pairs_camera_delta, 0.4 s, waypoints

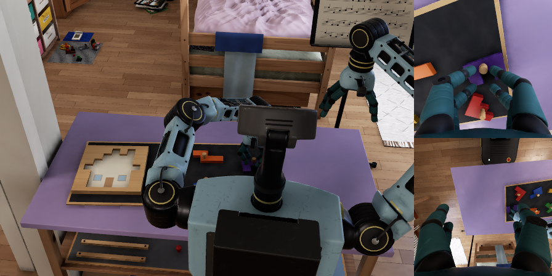R 376 -71 1173, -1 77 64, -99 -10 10, 112, tips 19 -66 131, 19 66 131, -19 66 131, -19 -66 131. L 163 76 1560, -1 77 64, 96 19 -21, 22, tips 19 19 131, 19 -19 131, -19 -19 131, -19 19 131. Base. Camera 1860, 1 -77 -64

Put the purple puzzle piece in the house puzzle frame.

R: position x=+0 y=+0 z=+0 rotation rx=+0.0 ry=+0.1 rz=-0.1 index index_x=+0 index_y=+0 index_z=+0 middle middle_x=+0 middle_y=+0 middle_z=+0 ring ring_x=+0 ring_y=+0 ring_z=+0 | L: position x=+1 y=+10 z=+8 rotation rx=-0.2 ry=-0.4 rz=-0.2 grip=-22 thumb thumb_x=+0 thumb_y=-16 thumb_z=-5 index index_x=+0 index_y=+22 index_z=-7 middle middle_x=+0 middle_y=+21 middle_z=-7 ring ring_x=+0 ring_y=-21 ring_z=-7 | base forward=+0 left=+0 turn_left=+0.0
